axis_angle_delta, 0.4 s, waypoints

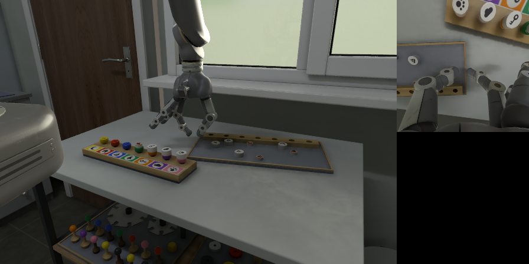R 613 -129 75, -1 0 -100, 6 100 0, 15, tips 0 -21 176, 30 125 157, 0 18 178, -30 122 160. Base. Camera -116 -360 351, 90 27 -35, 28 -96 -2

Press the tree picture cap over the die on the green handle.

position: 3.5 -5.6 -1.8; rotation: -0.57 -0.80 -0.20 0.4; gripper: 1.5; thumb: 0.0 0.0 0.0; index: 0.0 0.0 0.0; middle: 0.0 0.0 0.0; ring: 0.0 0.4 -0.4
base: 0.0 0.0 0.0
